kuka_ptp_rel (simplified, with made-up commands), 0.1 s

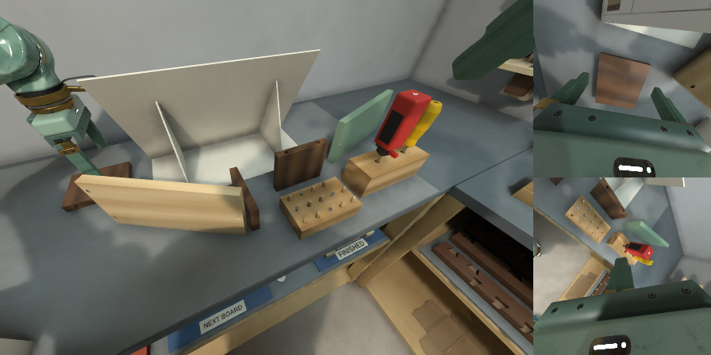R joints 150 40 -71 122 158 -137 47, 437 -153 326, 57 -1 -82, 82 -1 57, 0. L joints 126 68 -97 94 138 -121 8, 548 417 93, 1 0 -100, -87 -50 -1, 110. Torso joints 142. Base. Head 5 46. Camera 244 7 372, 70 6 -72, 8 -100 0

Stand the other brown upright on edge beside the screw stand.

R: PTP_REL {A1 0.00, A2 0.05, A3 0.02, A4 0.03, A5 0.01, A6 0.00, A7 -0.01}
L: PTP_REL {A1 -1.20, A2 -0.47, A3 -0.25, A4 -1.38, A5 0.45, A6 0.26, A7 -1.03}
L: GRIP(110.0)
